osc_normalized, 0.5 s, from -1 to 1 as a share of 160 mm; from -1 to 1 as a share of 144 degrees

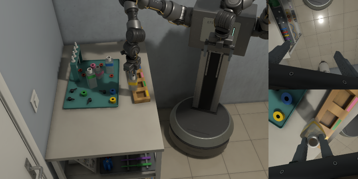R 484 -431 157, 0 0 -100, -96 28 0, 28. L 457 23 399, 0 0 -100, 0 100 0, 110. Base. Camera 1636 48 1289, -65 -27 -71, -35 94 -4

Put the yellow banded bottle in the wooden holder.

[0.051, 0.298, -0.084, -0.001, 0.000, 0.101, 0.57, 0.000, 0.000, 0.000, 0.000, 0.000, 0.000, -1.00, 0.000, 0.000, 0.000]
